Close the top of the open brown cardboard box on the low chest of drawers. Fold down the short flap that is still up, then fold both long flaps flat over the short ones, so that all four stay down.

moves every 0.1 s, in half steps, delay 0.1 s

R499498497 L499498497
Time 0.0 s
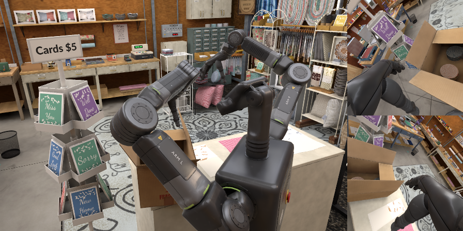C521 R546582561500600500414500550096t515488623i521606624m504606625r487607622l472604602e625572515 L489601479500600500586500450096t515512623i521394624m504394625r487393622l472396602e474566396

Lt507496501i500497499m500499500
Lt537474501i501491496m500491499r500496499
R496498498 L498500499t557443487i503475486m500478495r499487495l497496497
Lt549419467i505470479m500462483r497472485l494491493
Lt509414453i504473478m500465479r496470480l490484486
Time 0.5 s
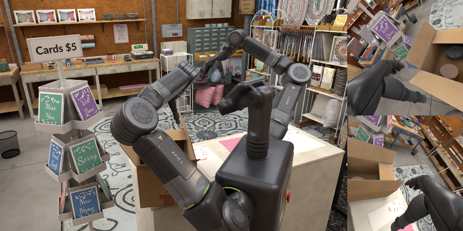C521 R547583561500600500414500550096t515488623i521606624m504606625r487607622l472604602e625572515 L489601479500600500586500450088t553487623i522384620m504383624r487388620l471395602e474566396

Lt485440465l491484485
Lm501491491r498490491l494490489
Lt487489493i501495494r499495495l497495494
Lt492495498i501496496l498497496
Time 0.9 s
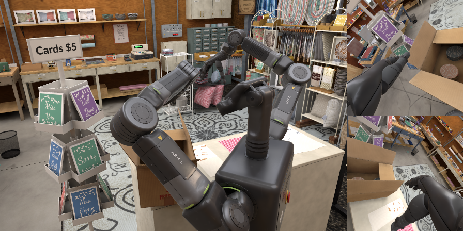C521 R546582561500600500414500550096t515488623i521606624m504606625r487607622l472604602e625572515 L489601479500600500586500450031t563401577i526361602m504348603r483358600l462380589e474566396

Rt507504501i500503499m500501500 Ll499497497
Rt537527501i501509496m500509499r500504499 Lt498499500i501497496
Rt557557487i503525486m500522495r499513495l497504497 Li500497496l500497496
Rt549581466i505530479m500538483r497528485l494509493 Lt501500500i500499499l500498498
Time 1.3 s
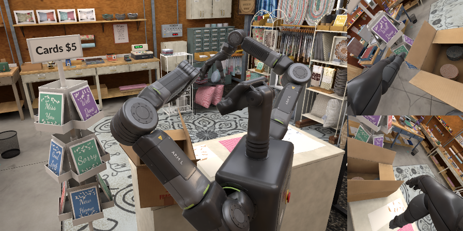C521 R546582561500600500414500550096t528495625i521609623m504609625r487608621l472604602e625572515 L489601479500600500586500450029t556396575i527357598m505347602r483355597l460378586e474566396

Rt509586453i504527478m500535479r496530480l490516486 Lt500500499l500500499
Rt486560464l491516485 Lt501500499
Rt480531481m501508492r498510490l494510489 Lt497499500i500499499l500499499
Rt489510494i501505494m501503497r499505495l497505494 Lt496498500l500498498
